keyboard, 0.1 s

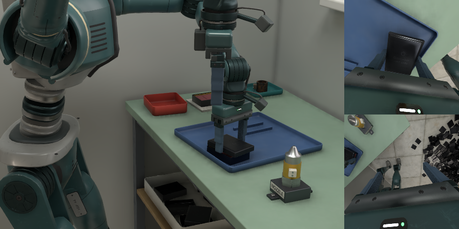R 89 343 1051, 0 100 0, -7 0 -100, 110. L 164 623 1426, -1 100 0, -76 -1 -65, 75. Base. Camera 1514, 0 35 94, 100 -1 0

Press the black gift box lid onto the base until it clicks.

L> a7 r3 w8 x3
